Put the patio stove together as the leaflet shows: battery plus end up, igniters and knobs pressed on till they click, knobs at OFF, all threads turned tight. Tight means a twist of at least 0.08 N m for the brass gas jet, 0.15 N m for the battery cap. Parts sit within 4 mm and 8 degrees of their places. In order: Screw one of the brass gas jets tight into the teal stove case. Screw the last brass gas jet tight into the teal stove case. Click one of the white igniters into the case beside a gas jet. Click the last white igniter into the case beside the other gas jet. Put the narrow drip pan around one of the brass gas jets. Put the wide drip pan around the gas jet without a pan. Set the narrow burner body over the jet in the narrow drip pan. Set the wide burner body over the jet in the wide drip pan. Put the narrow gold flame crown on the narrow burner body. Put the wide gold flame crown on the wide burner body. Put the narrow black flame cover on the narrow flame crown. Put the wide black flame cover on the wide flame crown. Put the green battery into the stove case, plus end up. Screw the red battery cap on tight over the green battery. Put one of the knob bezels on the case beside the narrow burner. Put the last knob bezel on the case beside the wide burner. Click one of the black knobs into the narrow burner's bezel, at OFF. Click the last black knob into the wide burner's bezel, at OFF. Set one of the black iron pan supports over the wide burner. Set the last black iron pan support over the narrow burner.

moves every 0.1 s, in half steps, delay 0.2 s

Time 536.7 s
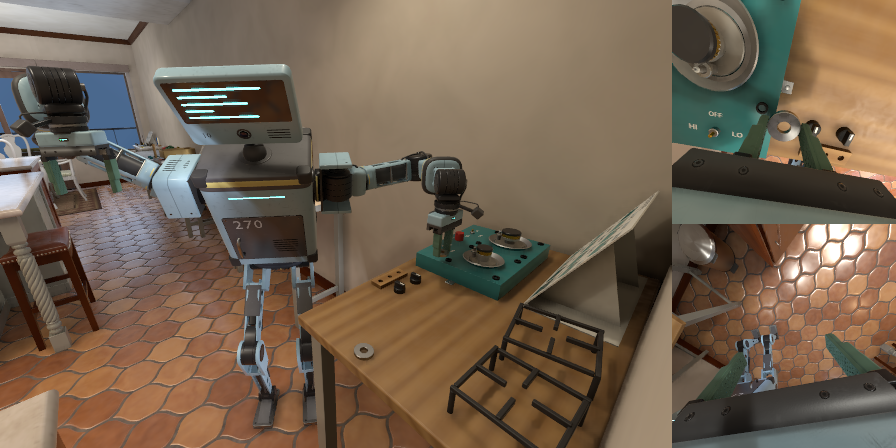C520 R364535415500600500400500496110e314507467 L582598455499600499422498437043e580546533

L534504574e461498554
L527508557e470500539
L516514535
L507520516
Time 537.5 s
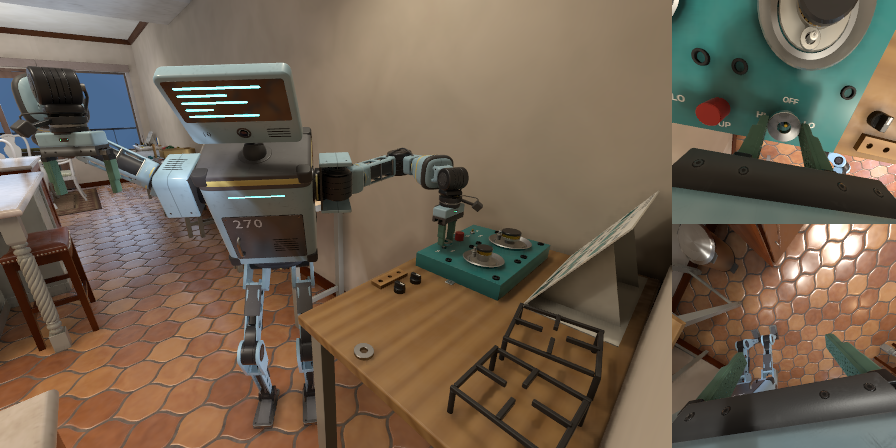C520 R364535415500600500400500496110e314507467 L593602480499600499422498437043e567545553

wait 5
L498502498
L496504496
L498506498
L500508500
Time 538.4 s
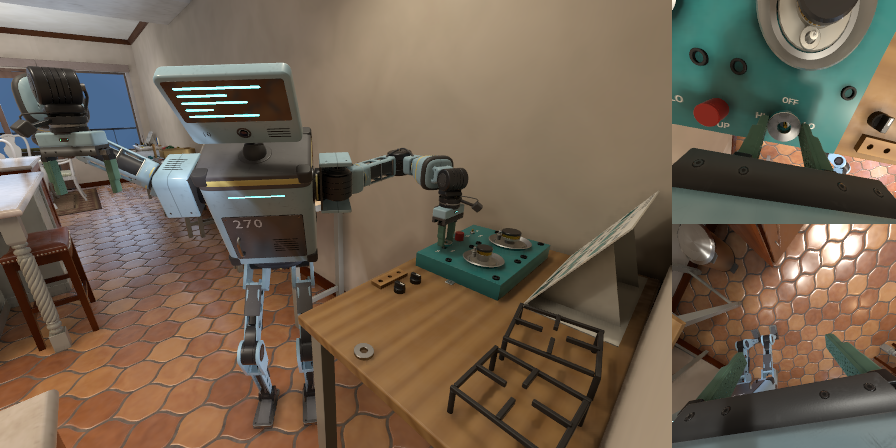C520 R364535415500600500400500496110e314507467 L593603480499600499422498437043e567545553

L500510500
L500510500
L500506500
hold
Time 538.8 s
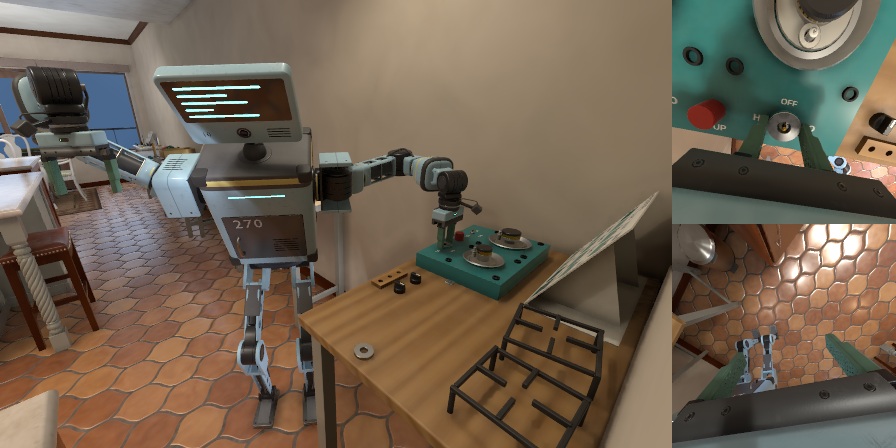C520 R364535415500600500400500496110e314507467 L593604480499600499422498437043e568545553

hold
L500504500
L500508500
hold
hold
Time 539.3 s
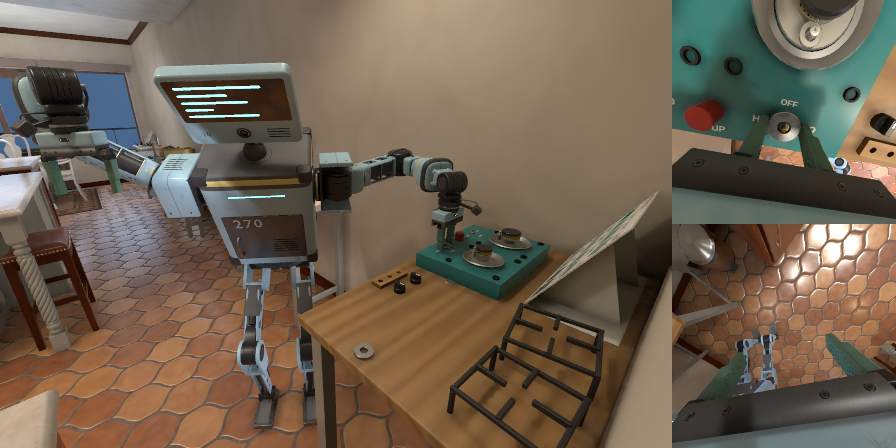C520 R364535415500600500400500496110e314507467 L593605480499600499422498437043e568545553

hold
L500500500500502500510
hold
hold
hold
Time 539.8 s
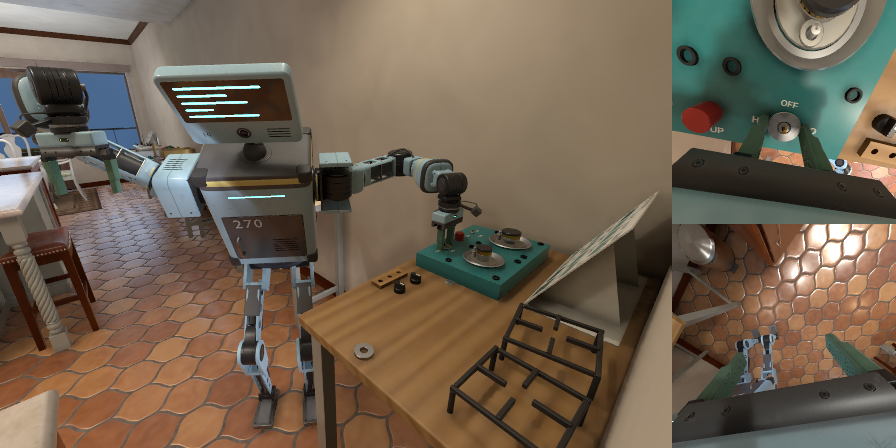C520 R364535415500600500400500496110e314507467 L593606480499600499422498437043e568545553

L498492498
L492476492
L481468475e513502483
L464472452
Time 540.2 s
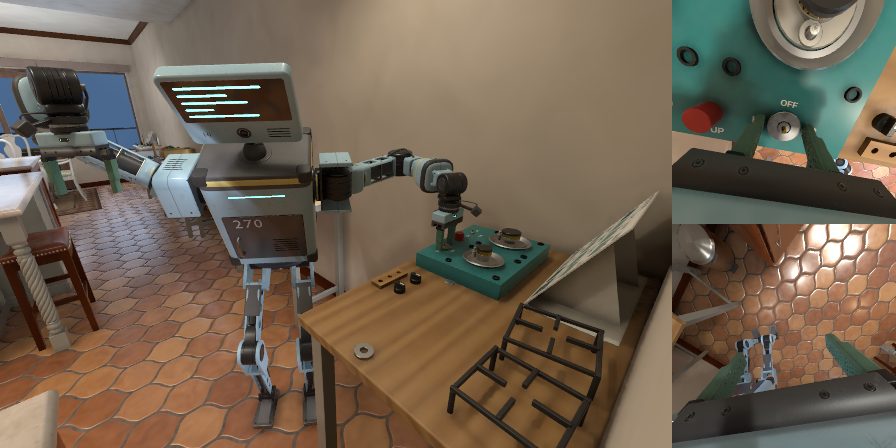C520 R364535415500600500400500496110e314507467 L593605479499600499422498438053e568545553

L449480429
L438484415
L431488404e552508413
L429492402e551514402
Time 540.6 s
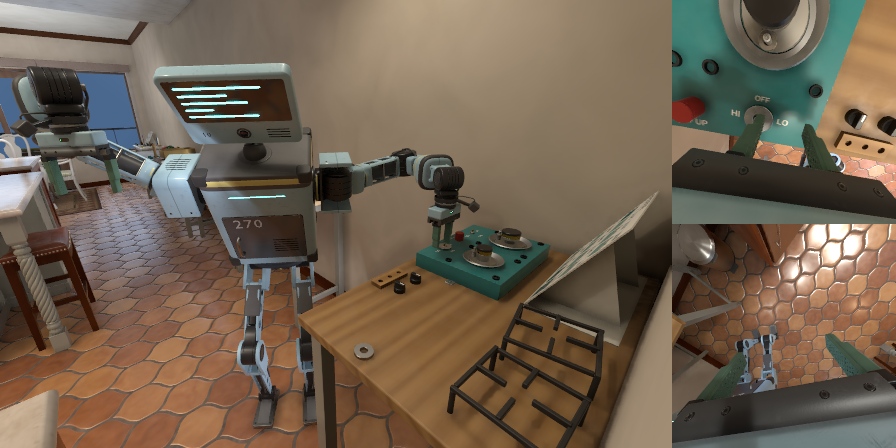C520 R364535415500600500400500496110e314507467 L585599470499600499422499438053e573545546

L429494402e545512392
L427496402500498500500e540514382
L425498400500498500504e532520373
L425500400
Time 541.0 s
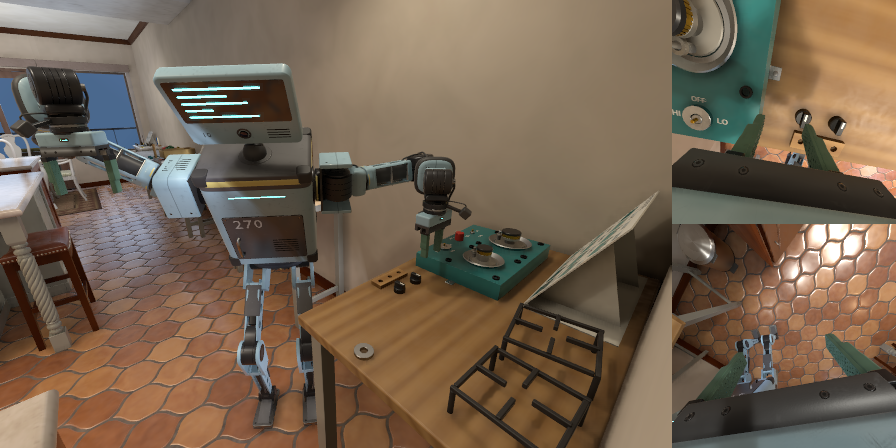C520 R364535415500600500400500496110e314507467 L570597449499600500422499438053e583547526

L427502402
L429500402
L429502404e486520373
L427504404
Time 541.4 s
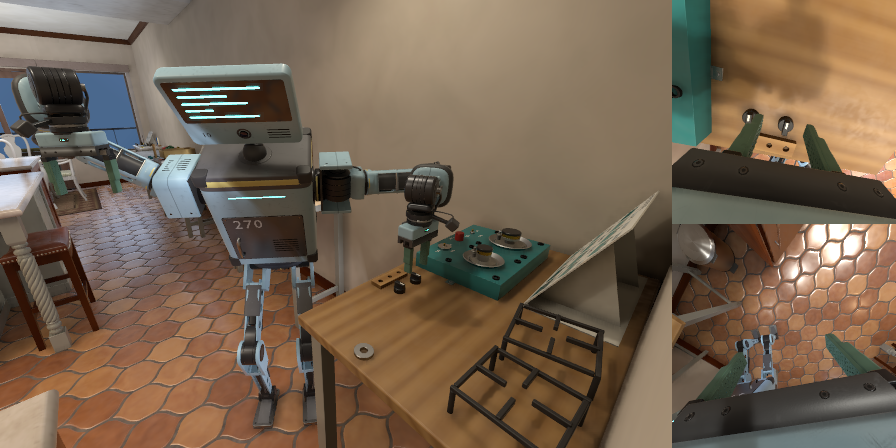C520 R364535415500600500400500496110e314507467 L553597428499600500422500437057e588552496

L427506404
L429514404
L429518406
L431524408
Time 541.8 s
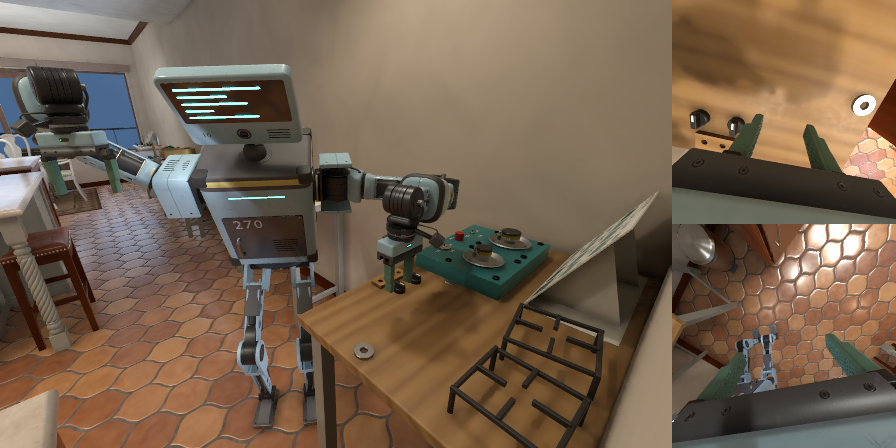C520 R364535415500600500400500496110e314507467 L537598407499600501422500437057e582556469

L436530415
L446536427
L461542444
L476546463
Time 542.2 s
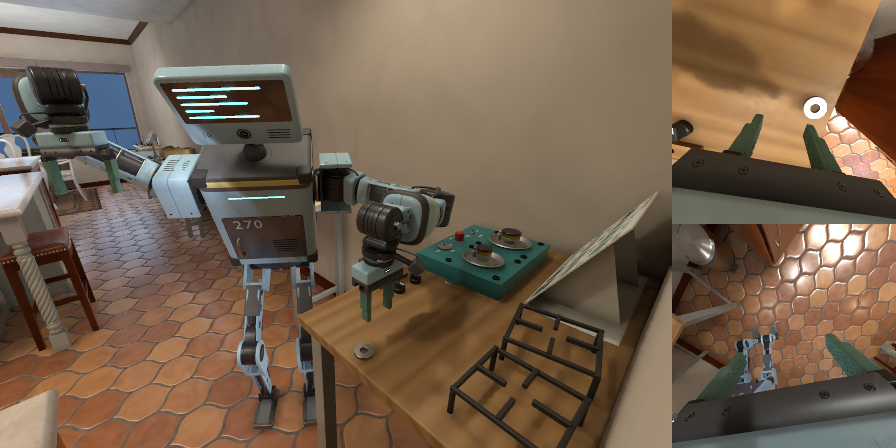C520 R364535415500600500400500496110e314507467 L522602387499600501422500437057e570560447

L487542479
L494532492e494506496
L498520496
L500510498
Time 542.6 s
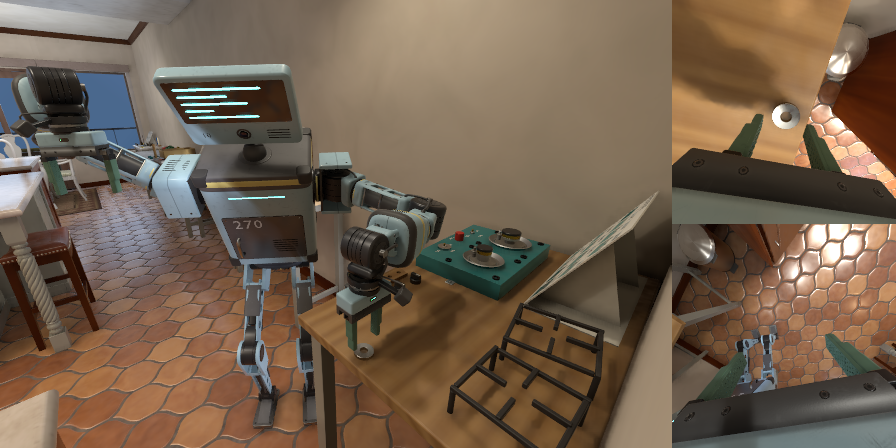C520 R364535415500600500400500496110e314507467 L515612378499600501422500437057e562564439

hold
hold
hold
hold
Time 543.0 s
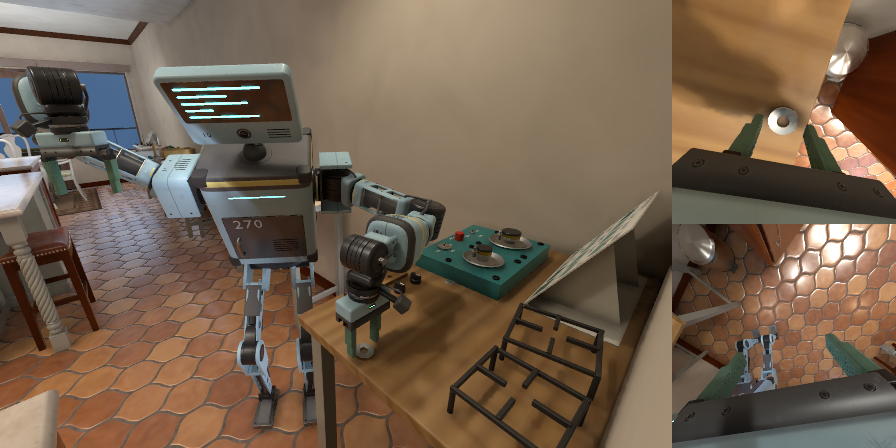C520 R364535415500600500400500496110e314507467 L515614378499600500422499437057e562565439

L502510502
L502518502
L500518500
L500512500
L500508500
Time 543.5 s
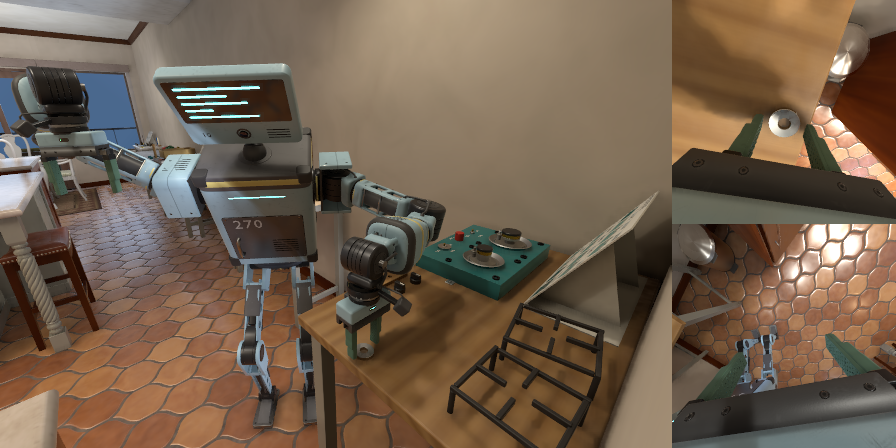C520 R364535415500600500400500496110e314507467 L515616378499600500422500437057e562565440

hold
hold
L500500500500500500460
L500500500500500500460
